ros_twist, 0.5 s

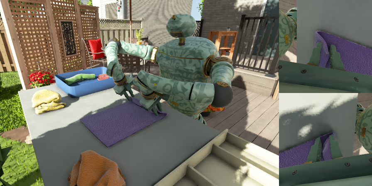R 466 -97 832, -49 -1 -87, -87 -10 49, 21. L 461 129 834, -49 -3 -87, 87 0 -49, 21. Base. Camera 975 620 1232, -58 -72 -39, -78 62 1

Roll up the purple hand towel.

right_twist: {linear: {x: 0.009, y: 0.000, z: 0.043}, angular: {x: -0.01, y: -0.51, z: 0.00}}
right_gripper: {position: 0.037}
left_twist: {linear: {x: 0.008, y: 0.000, z: 0.042}, angular: {x: 0.01, y: -0.51, z: 0.02}}
left_gripper: {position: 0.037}
cmd_vel: {linear: {x: 0.000, y: 0.000}, angular: {z: 0.000}}
